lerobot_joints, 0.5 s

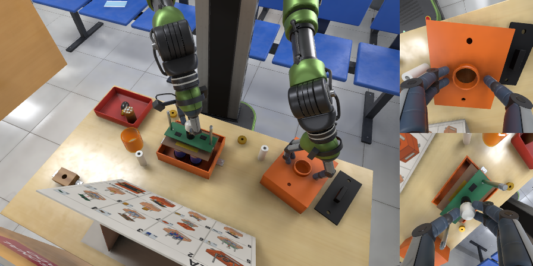R joints -30 9 83 7 -56 169, 510 34 151, -5 -4 -100, -78 -63 6, 20, tips 0 -19 144, 12 18 146, -12 19 146. L joints 11 6 74 -35 -58 -115, 513 362 75, 0 -1 -100, 46 89 -1, 63, tips 0 41 146, 12 -39 147, -12 -39 147. Torso joints 805. Base. Camera 888 181 693, -54 -17 -82, -28 96 -2
{"right_j1.pos": -29.6, "right_j2.pos": 9.2, "right_j3.pos": 83.0, "right_j4.pos": 6.6, "right_j5.pos": -55.9, "right_j6.pos": 169.0, "right_grip.pos": 16, "right_thumb_x.pos": 0.0, "right_thumb_y.pos": -18.9, "right_thumb_z.pos": 143.7, "right_index_x.pos": 11.5, "right_index_y.pos": 18.2, "right_index_z.pos": 145.8, "right_middle_x.pos": -11.5, "right_middle_y.pos": 18.7, "right_middle_z.pos": 146.3, "left_j1.pos": 11.4, "left_j2.pos": 6.0, "left_j3.pos": 73.8, "left_j4.pos": -35.5, "left_j5.pos": -57.9, "left_j6.pos": -115.3, "left_grip.pos": 50, "left_thumb_x.pos": 0.0, "left_thumb_y.pos": 40.5, "left_thumb_z.pos": 145.7, "left_index_x.pos": 11.5, "left_index_y.pos": -39.0, "left_index_z.pos": 146.9, "left_middle_x.pos": -11.5, "left_middle_y.pos": -39.1, "left_middle_z.pos": 146.7, "t1.pos": 805.3, "forward.pos": 0.0, "left.pos": 0.0, "turn_left.pos": 0.0}

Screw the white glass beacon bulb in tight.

{"right_j1.pos": -25.0, "right_j2.pos": 13.8, "right_j3.pos": 76.9, "right_j4.pos": 33.0, "right_j5.pos": -74.4, "right_j6.pos": 114.1, "right_grip.pos": 32, "right_thumb_x.pos": 0.0, "right_thumb_y.pos": -29.6, "right_thumb_z.pos": 144.8, "right_index_x.pos": 11.5, "right_index_y.pos": 27.6, "right_index_z.pos": 145.9, "right_middle_x.pos": -11.5, "right_middle_y.pos": 29.1, "right_middle_z.pos": 146.3, "left_j1.pos": 11.4, "left_j2.pos": 6.0, "left_j3.pos": 73.7, "left_j4.pos": -35.5, "left_j5.pos": -57.9, "left_j6.pos": -115.2, "left_grip.pos": 49, "left_thumb_x.pos": 0.0, "left_thumb_y.pos": 40.5, "left_thumb_z.pos": 145.7, "left_index_x.pos": 11.5, "left_index_y.pos": -39.0, "left_index_z.pos": 147.0, "left_middle_x.pos": -11.5, "left_middle_y.pos": -39.0, "left_middle_z.pos": 146.8, "t1.pos": 805.4, "forward.pos": 0.0, "left.pos": 0.0, "turn_left.pos": 0.0}
